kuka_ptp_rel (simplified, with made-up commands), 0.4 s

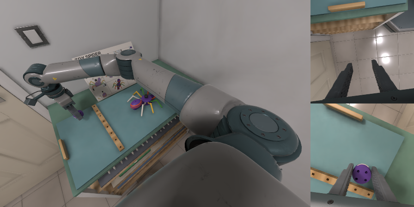R joints 86 4 -89 72 -94 89 -38, 660 70 885, 0 0 -100, 96 28 0, 47. L joints 84 65 -81 119 89 -94 -33, 510 364 927, 0 -1 -100, -100 -6 0, 50. Torso joints 667. Base. Head -39 49. Camera 116 -46 1389, 51 -42 -76, -63 -78 0

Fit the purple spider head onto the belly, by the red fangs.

R: PTP_REL {A1 -0.19, A2 12.58, A3 1.14, A4 14.19, A5 -0.15, A6 0.96, A7 38.11}
R: GRIP(36.9)
L: PTP_REL {A1 -0.03, A2 0.06, A3 0.00, A4 -0.02, A5 0.00, A6 0.04, A7 -0.08}
